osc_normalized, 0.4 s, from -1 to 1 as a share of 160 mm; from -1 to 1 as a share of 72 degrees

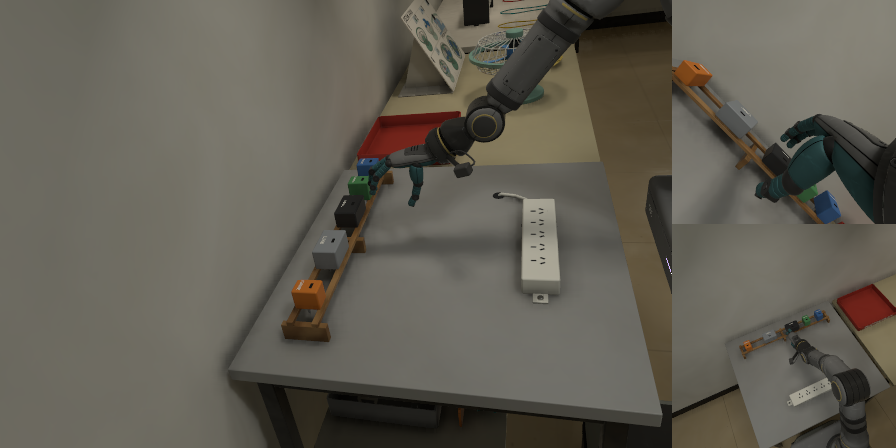R 610 -20 907, 39 2 -92, 92 3 39, 62, tips 13 2 105, 18 77 106, 3 77 105. Base. Camera 370 843 1399, 34 -79 -51, -94 -28 -18

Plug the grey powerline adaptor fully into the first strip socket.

[0.410, 0.386, -0.038, -0.005, 0.084, -0.020, -0.54, 0.000, 0.000, 0.000, 0.000, 0.000, 0.000, 0.000, 0.000, 0.000, 0.000, 0.000, 0.000]
